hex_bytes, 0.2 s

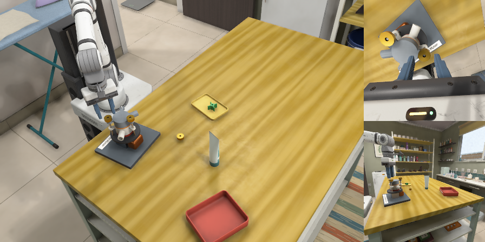R -337 833 913, 1 100 -1, -89 0 -46, 40. Camera 1025, -5 70 71, 100 7 0

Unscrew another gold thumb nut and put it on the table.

80D7F9861800800800A2B
